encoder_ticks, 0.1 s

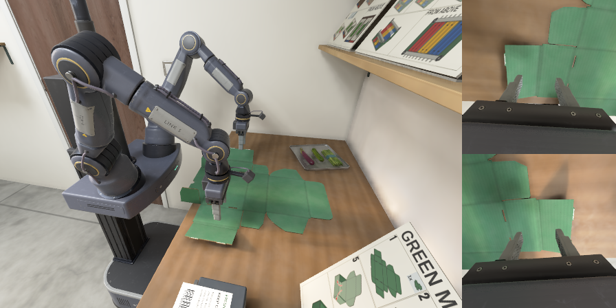R joints -3 29 -4 102 -19 51 12, 460 -214 915, 0 7 -100, 1 -100 -7, 60. L joints -7 29 -9 103 -16 50 10, 457 219 915, 0 -7 -100, 1 -100 7, 60. Torso joints 500. Base. Camera 593 -679 1381, -18 85 -50, 98 21 0
2011,2378,2008,3208,1834,2625,2184,60,1973,2374,1950,3215,1866,2614,2159,60,500,0,0,2048

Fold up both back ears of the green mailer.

2004,2464,2014,3096,1844,2653,2186,60,1970,2461,1961,3102,1881,2642,2162,60,500,0,0,2048
